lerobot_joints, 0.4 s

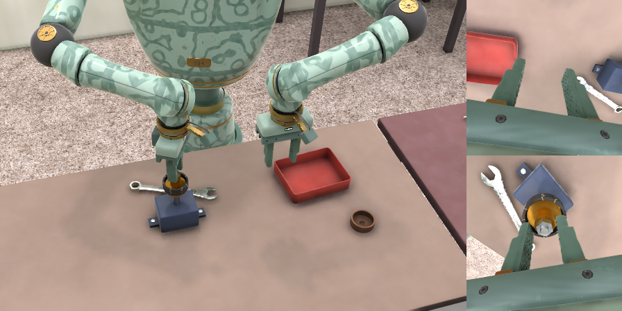R joints 71 15 -86 86 -145 104 140, 446 -31 165, 1 0 -100, 98 -19 1, 30. L joints 82 45 -96 107 -130 95 -126, 430 201 204, 1 0 -100, 32 -95 0, 46. Torso joints 439. Base. Camera 1446 101 1192, -72 0 -70, -4 100 3
{"right_j1.pos": 70.6, "right_j2.pos": 14.8, "right_j3.pos": -86.4, "right_j4.pos": 86.1, "right_j5.pos": -144.9, "right_j6.pos": 104.3, "right_j7.pos": 139.8, "right_grip.pos": 27, "left_j1.pos": 82.4, "left_j2.pos": 44.7, "left_j3.pos": -96.2, "left_j4.pos": 106.9, "left_j5.pos": -130.5, "left_j6.pos": 94.8, "left_j7.pos": -125.9, "left_grip.pos": 42, "t1.pos": 439.3, "forward.pos": 0.0, "left.pos": 0.0, "turn_left.pos": 0.0}

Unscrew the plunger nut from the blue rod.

{"right_j1.pos": 70.5, "right_j2.pos": 14.7, "right_j3.pos": -86.4, "right_j4.pos": 85.8, "right_j5.pos": -144.8, "right_j6.pos": 104.2, "right_j7.pos": 139.7, "right_grip.pos": 0, "left_j1.pos": 82.4, "left_j2.pos": 44.7, "left_j3.pos": -96.2, "left_j4.pos": 106.8, "left_j5.pos": -130.4, "left_j6.pos": 94.8, "left_j7.pos": -125.9, "left_grip.pos": 42, "t1.pos": 439.3, "forward.pos": 0.0, "left.pos": 0.0, "turn_left.pos": 0.0}
